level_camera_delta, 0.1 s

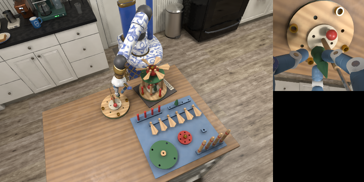R -194 879 680, -21 98 -6, -94 -22 -28, 23, tips 0 -26 147, 15 6 148, -15 6 148. Base. Camera 1033, -7 79 61, 100 8 0

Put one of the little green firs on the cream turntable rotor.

R493546503499500500485t500500500i491499497m509498497 B500500500
